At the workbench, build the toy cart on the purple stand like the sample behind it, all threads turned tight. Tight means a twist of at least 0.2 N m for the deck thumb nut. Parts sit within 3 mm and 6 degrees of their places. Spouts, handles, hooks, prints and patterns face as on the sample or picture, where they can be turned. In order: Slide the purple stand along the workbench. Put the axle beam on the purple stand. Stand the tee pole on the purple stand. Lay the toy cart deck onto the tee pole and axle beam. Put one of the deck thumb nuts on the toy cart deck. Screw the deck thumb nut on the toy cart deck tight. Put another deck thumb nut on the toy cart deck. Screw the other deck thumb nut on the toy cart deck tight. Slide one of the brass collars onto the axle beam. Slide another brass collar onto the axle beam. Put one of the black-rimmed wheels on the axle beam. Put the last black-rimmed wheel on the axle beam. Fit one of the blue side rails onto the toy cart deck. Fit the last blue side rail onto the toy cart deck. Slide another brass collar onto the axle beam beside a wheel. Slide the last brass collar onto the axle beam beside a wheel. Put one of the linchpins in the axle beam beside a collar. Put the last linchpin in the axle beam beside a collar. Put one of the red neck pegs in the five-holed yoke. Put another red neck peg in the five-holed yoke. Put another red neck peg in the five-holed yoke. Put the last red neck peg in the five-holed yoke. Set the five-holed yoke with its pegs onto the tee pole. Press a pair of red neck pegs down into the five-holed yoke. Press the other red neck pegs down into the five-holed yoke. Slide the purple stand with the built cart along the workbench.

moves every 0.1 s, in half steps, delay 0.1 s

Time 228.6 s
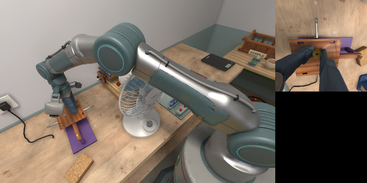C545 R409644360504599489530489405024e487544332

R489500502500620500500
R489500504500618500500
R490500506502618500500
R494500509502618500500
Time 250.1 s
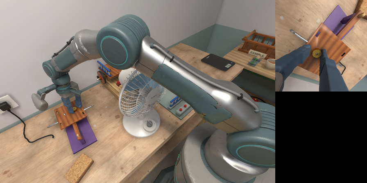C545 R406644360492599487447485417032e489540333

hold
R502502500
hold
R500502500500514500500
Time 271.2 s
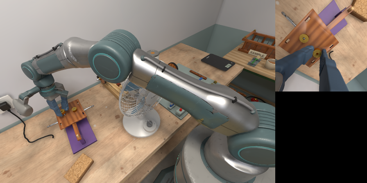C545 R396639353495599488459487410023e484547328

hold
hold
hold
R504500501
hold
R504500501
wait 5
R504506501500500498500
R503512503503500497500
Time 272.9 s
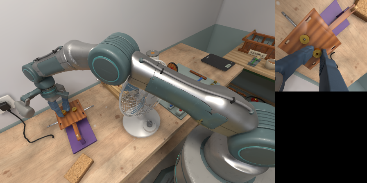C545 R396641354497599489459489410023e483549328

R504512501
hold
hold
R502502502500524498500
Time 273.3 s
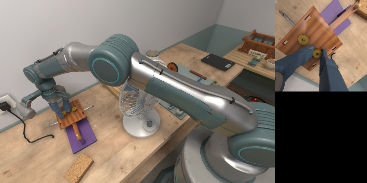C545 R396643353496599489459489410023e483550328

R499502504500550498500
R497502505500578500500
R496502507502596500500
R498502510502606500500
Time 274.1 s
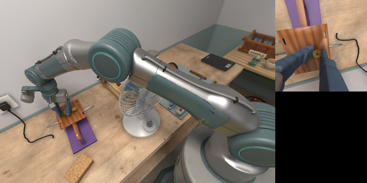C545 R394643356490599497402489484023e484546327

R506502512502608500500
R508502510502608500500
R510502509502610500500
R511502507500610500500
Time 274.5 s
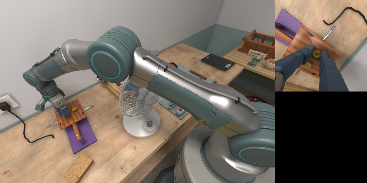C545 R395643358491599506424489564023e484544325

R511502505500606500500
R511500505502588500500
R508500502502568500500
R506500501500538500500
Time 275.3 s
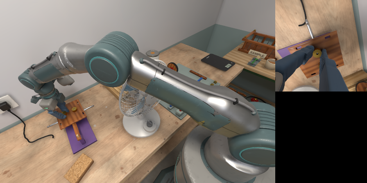C545 R398643359499599511503489599023e483547324

R495496503502444498509
R489492502502412498500
R488490499502390500500
R489492493502380502500
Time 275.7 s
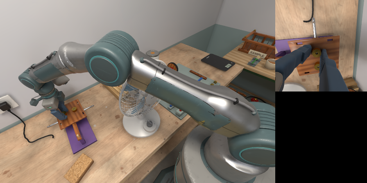C545 R396643360496599511469489594033e483546324

R492496490500380500500
R493496486500380500500
R495500485500378502500
R500500484498378502500
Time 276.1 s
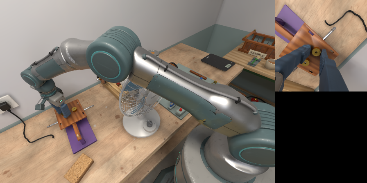C545 R394642358490599505409488539032e484544325

R504502484498380500500
R506506483498380500500
R509510486498382502500
R512510491498400502500
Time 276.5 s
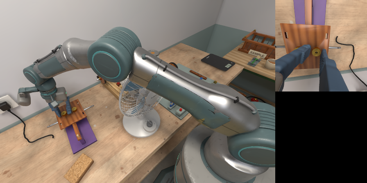C545 R394642355489599496407488466032e484546327

R513508497500424502500
R508502500500458500500
hold
hold
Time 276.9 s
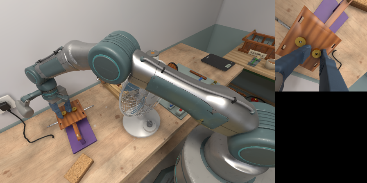C545 R395643353493599490448488416031e483548328

R505502503
hold
hold
R505502503500500500489
hold
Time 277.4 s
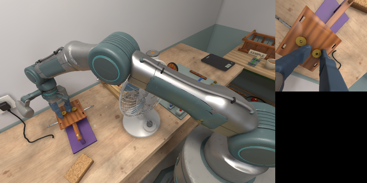C545 R395643353494599490448488415031e483549328

hold
R504502501
R502502500500506500500
R502502502500528500495
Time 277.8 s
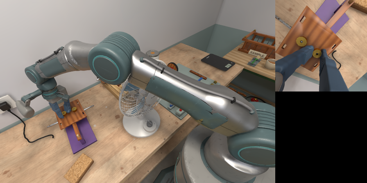C545 R396643353494599489449488415024e483549328

R499502506500554500500
R496502509502586500500
R497502512502608500500
R499502514502618500500
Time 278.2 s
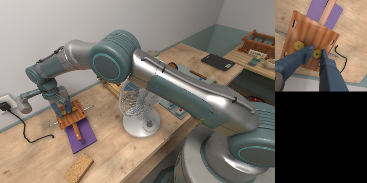C545 R395643354491599491429488431023e484547328

R501502515502620500500
R503502513502620500500
R505502513500620500500
R508502512500620500500
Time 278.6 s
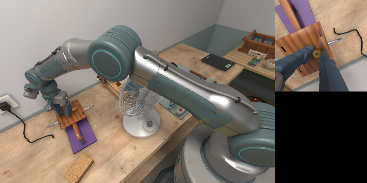C545 R394643357488599502402488517023e485544326

R510502510502620500500
R512500509502620500500
R513500507502618500500
R513500505502600500500
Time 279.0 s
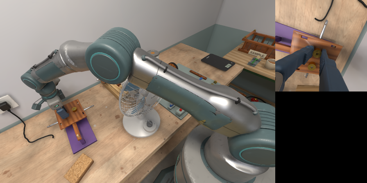C545 R396643359494599510449488585023e484545324

R510500502500576500500
R506500501500542500500
hold
R502500500502502500500
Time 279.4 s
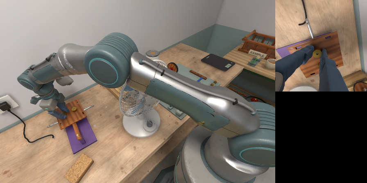C545 R398643360500599512502488599023e482548324

hold
hold
R498498502500474500510
R495496503500444500509
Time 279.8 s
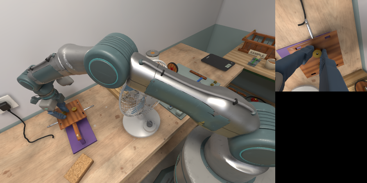C545 R398643360500599512503488599023e482548324

R489492502500412500500
R488488499500390502500
R488492491500380502500
R492496488500380502500
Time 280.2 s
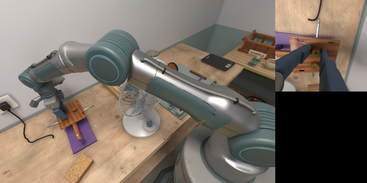C545 R396642360496599511460488591032e483545325

R493498486500380500500
R497498487500378500500
R500502484498378502500
R504504484498380502500
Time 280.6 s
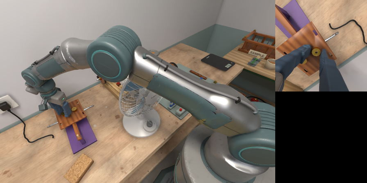C545 R394642357489599503402488518032e484544326

R508506483498380502500
R509508486500382500500
R512508491500400500500
R511508496498424500500
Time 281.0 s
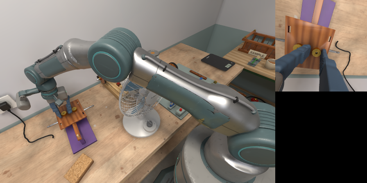C545 R394643354490599493422488439032e484546327

R508504500498458502500
hold
R505502503500498500500
hold
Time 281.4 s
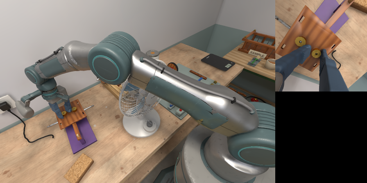C545 R395643353493599489449487415032e483548328

hold
R503502503500502500489
hold
hold
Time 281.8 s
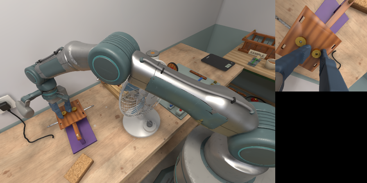C545 R395643353494599489449488415031e483549328

hold
R503500503502504500500
R501500504502526500495
R499500506500554500500
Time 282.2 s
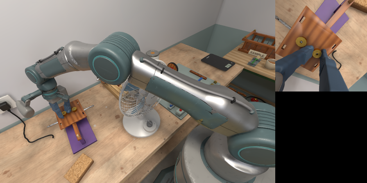C545 R396644353494599489448488416024e483549328

R496500509500586500500
R495500511502608500500
R497500514502618500500
R501500515502620500500
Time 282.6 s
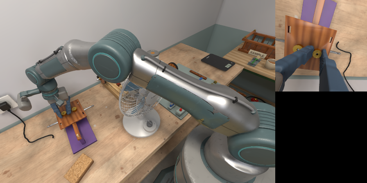C545 R395644355490599493417488446023e484546327

R503500513502620500500
R507500514502620500500
R509500512502620500500
R512500511502622500500
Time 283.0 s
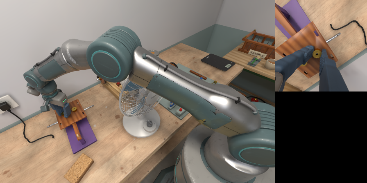C545 R394644358489599505408488538023e484544325

R514500509502622500500
R515500507500618500500
R513500505500598500500
R512500503502574500500
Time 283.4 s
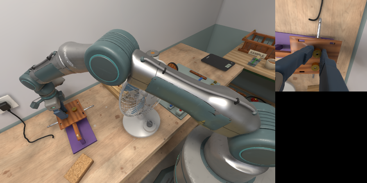C545 R396644359496599511468488594023e483546324

R508500502502542500500
hold
R502500500500502500500
hold
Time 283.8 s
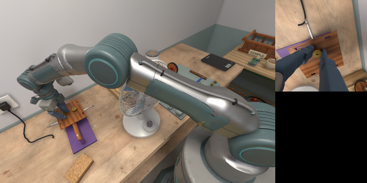C545 R397644360500599512502488599023e482548324

hold
R500498502500474500510
R495496503500444500509
R492492500500412502500
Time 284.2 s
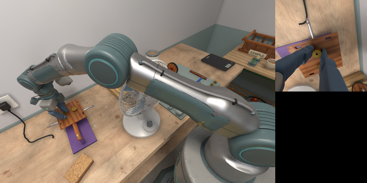C545 R397643360499599512491488599031e482548324

R489490495500392502500
R490490491500382502500
R490496490500380500500
R492498488500378500500
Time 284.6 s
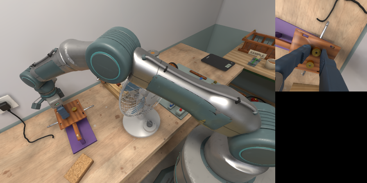C545 R395642359491599508426488566032e484544325

R495500485498378502500
R500502484498380502500
R504504484498380502500
R508506483500378500500
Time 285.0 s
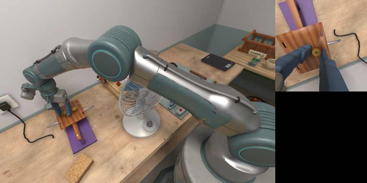C545 R393642356488599499402488487032e485544326

R511508486498382500500
R512510491498400500500
R511508496498426502500
R508504500500458502500
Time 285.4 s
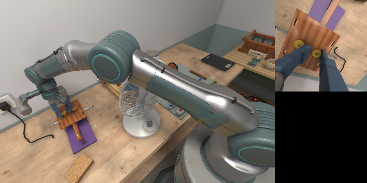C545 R395643354492599491433488426032e484548328

R507502504500484500500
R505502503
hold
hold
R503502505500502500488
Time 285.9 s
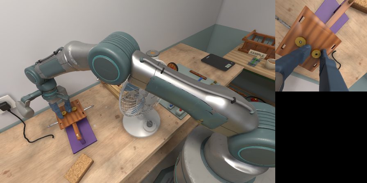C545 R395643353494599490449488415032e483548328

hold
hold
hold
hold
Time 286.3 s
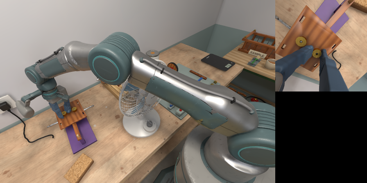C545 R395644353494599489448488415025e483549328

hold
R503502503502514500494
R501502504502540500500
R498502508500570500500
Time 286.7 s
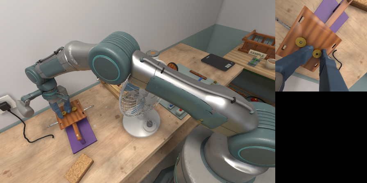C545 R395644354493599490443488419024e483548328

R498502510500598500500
R497502512500616500500
R501502515502622500500
R503502515502622500500
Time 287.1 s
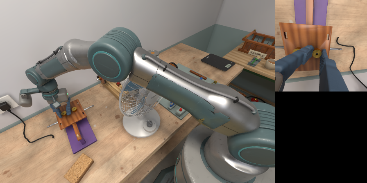C545 R394644356488599496404488474024e484546327

R505502513502622500500
R508502512502622500500
R510500510502622500500
R512500509500620500500
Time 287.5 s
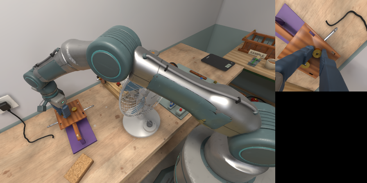C545 R395644358490599507418488556023e484544325

R513500507500620500500
R513500505500610500500
R512500503502590500500
R508500502502558498500
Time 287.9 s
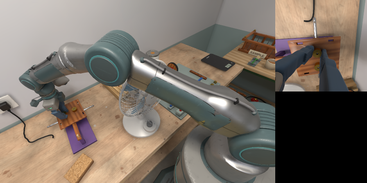C545 R397644360498599512484488598023e483546324

R504500501500528500500
R502500500500508500500
hold
hold
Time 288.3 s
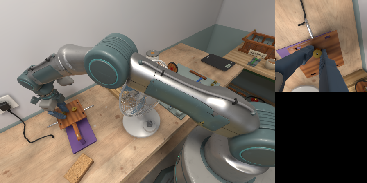C545 R398644360501599512503488599023e482548324

R498498502500472500510
R493496503500442500509
R489492502500412502500
R488490497500392502500
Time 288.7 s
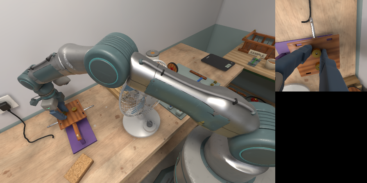C545 R396643360498599512478488597032e482547324

R490490491500380502500
R492496488500380502500
R494498488500380502500
R497500487500380500500
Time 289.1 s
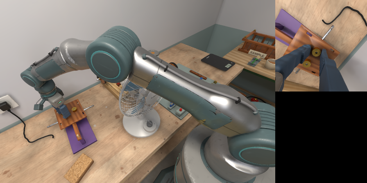C545 R394642358490599507419488557032e484544325

R500502484500378500500
R502504482498378502500
R508506483498380502500
R511508486498384500500
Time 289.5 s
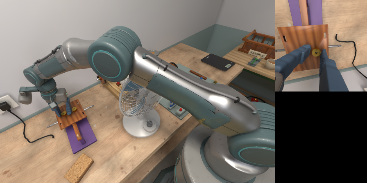C545 R394642355488599498404488476032e484545327

R512508491498400500500
R511508496498424500500
R508504500500458502500
hold
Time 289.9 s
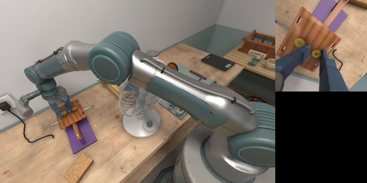C545 R395643353494599490446488417031e483548328

R505502505500498500500
hold
hold
hold
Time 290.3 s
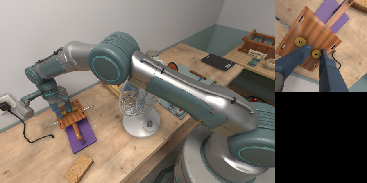C545 R396644353494599489448488415031e483549328

R503502503500500500489
hold
hold
hold
hold
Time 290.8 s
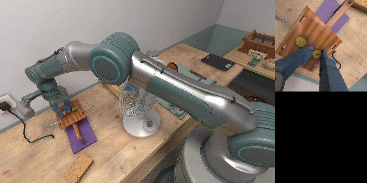C545 R396644353494599489449488415024e483549328

R503500503502500500494
R502500502502514500500
R499500504500540500500
R496500507500572500500
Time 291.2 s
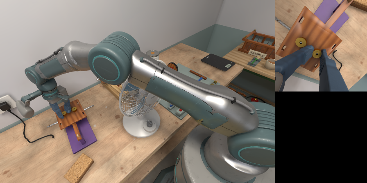C545 R396644353494599490446488417024e483548328

R496500509500598500500
R497502512502614500500
R499500514502620500500
R503500515502620500500
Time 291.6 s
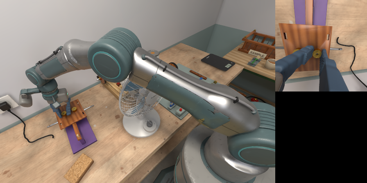C545 R394644355489599497404488475023e484546327

R505500513502620500500
R507500514502620500500
R509500512502620500500
R512500511502620500500
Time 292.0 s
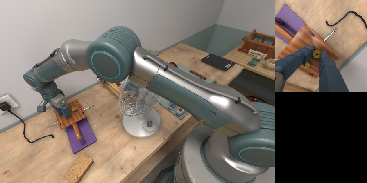C545 R395644358490599507418488556023e484544325

R515500507502620500500
R515500506500610500500
R514500503500590500500
R510500502500558500500
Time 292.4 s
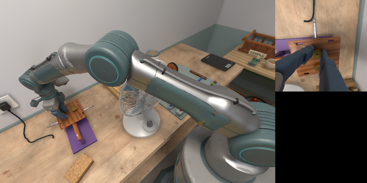C545 R397644359497599512476488596023e483546324

R506500501502528500500
hold
R502500500500500500500
hold
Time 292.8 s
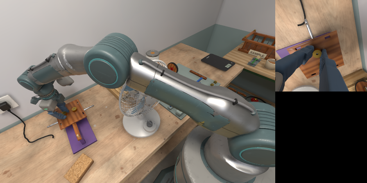C545 R398644360500599512503488599023e482548324

hold
R500498502500472500510
R495496503500442500509
R492492500500412500500
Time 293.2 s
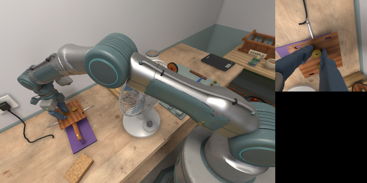C545 R397644360499599512491488599033e482548324

R489490495500392502500
R490492491500382502500
R492496488500380502500
R493498486500380500500
